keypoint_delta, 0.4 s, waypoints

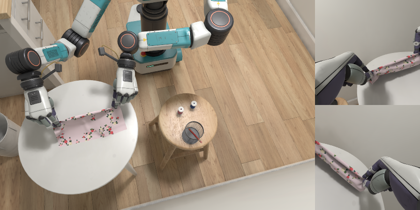R -330 685 223, 10 94 -32, 29 -33 -90, 0, tips 16 44 120, 24 56 121, 7 55 122, -8 29 64, -17 31 56. L -130 687 298, -34 84 -43, -29 34 89, 0, tips 23 -50 121, 16 -58 121, 7 -34 72, -8 -28 64, -17 -31 56. Camera 1387, 3 92 40, 100 -3 0

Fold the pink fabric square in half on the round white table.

R501500500499501505501499497t500508497i499496498m499497499r500499499l500500501 L501499500500502502500502502t497473483i506530485m500500499r500500499l501501501
